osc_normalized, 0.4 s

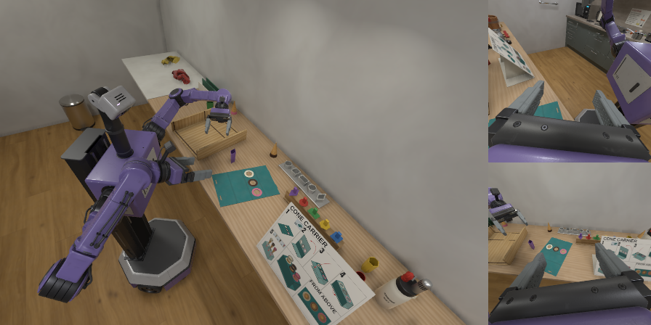R 414 -160 488, 67 61 -42, 72 -67 19, 94. L 419 201 365, -4 -92 -39, -100 7 -6, 94. Base. Camera 565 -686 1065, 0 70 -71, 100 7 7

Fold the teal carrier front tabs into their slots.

[0.053, 0.090, -0.062, -0.056, -0.116, -0.045, -0.28, -0.069, 0.036, -0.104, 0.071, 0.070, 0.088, -0.29, 0.000, 0.000, 0.000]
